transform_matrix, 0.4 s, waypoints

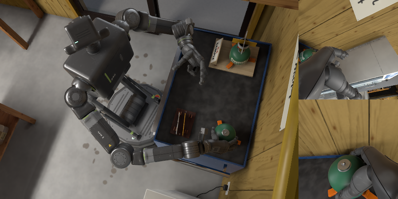R 657 -10 81, -2 74 -67, 100 3 0, 94, tips 13 -11 123, 21 98 125, 3 99 125, -13 97 122, -27 91 108. L 421 66 387, 11 -98 17, -98 -8 19, 96, tips 15 12 123, 23 -106 124, 6 -106 125, -10 -40 67, -21 -39 60. Base. Camera 624 -323 1424, -26 21 -94, 86 50 -13
right matrix: -0.020 1.000 -0.019 0.657 0.669 0.027 0.742 -0.010 0.743 0.002 -0.670 0.081; gripper: 0.094; thumb: 0.013 -0.011 0.123; index: 0.021 0.098 0.125; middle: 0.003 0.099 0.125; ring: -0.013 0.097 0.122; little: -0.027 0.091 0.108
left matrix: 0.170 -0.979 0.112 0.421 0.191 -0.079 -0.978 0.066 0.967 0.188 0.174 0.387; gripper: 0.096; thumb: 0.015 0.012 0.123; index: 0.023 -0.106 0.124; middle: 0.006 -0.106 0.125; ring: -0.010 -0.040 0.067; little: -0.021 -0.039 0.060
base: 0.000 0.000 0.000

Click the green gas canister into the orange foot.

right matrix: -0.012 1.000 -0.008 0.657 0.666 0.013 0.746 -0.010 0.746 0.004 -0.666 0.078; gripper: 0.079; thumb: 0.014 0.031 0.125; index: 0.020 0.073 0.126; middle: 0.004 0.084 0.125; ring: -0.012 0.089 0.123; little: -0.028 0.094 0.107
left matrix: 0.171 -0.979 0.112 0.421 0.190 -0.079 -0.979 0.067 0.967 0.189 0.173 0.388; ring: -0.010 -0.040 0.066; little: -0.021 -0.038 0.060
base: 0.000 -0.001 0.000
